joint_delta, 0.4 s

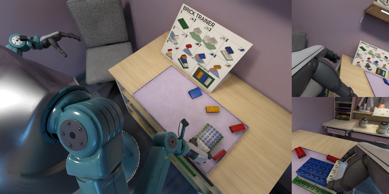R joints -45 23 19 129 -22 -75 139, 205 -525 75, 55 -25 -80, -42 -91 0, 38, tips 15 10 124, 14 82 125, 6 45 63. L joints -14 33 17 119 95 -53 13, 386 232 220, 5 -91 -41, -100 -2 -8, 96, tips 15 12 123, 21 -106 124, 4 -106 125. Torso joints 358. Base. Camera 22 -382 748, 41 24 -88, 41 -91 -5

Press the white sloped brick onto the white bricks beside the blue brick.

R516497486461486532505484t502530495i504469493m500500500 B500500500
